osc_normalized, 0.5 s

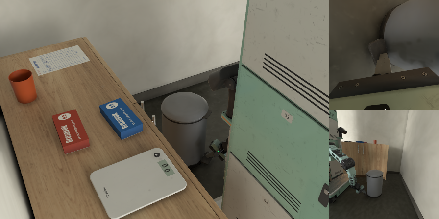R 645 -82 60, 54 35 -76, 64 41 65, 0. Camera -548 799 1589, 69 -35 -63, -47 -88 -2

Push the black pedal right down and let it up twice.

[-0.077, -0.049, 0.136, 0.000, 0.000, 0.000, 1.00]
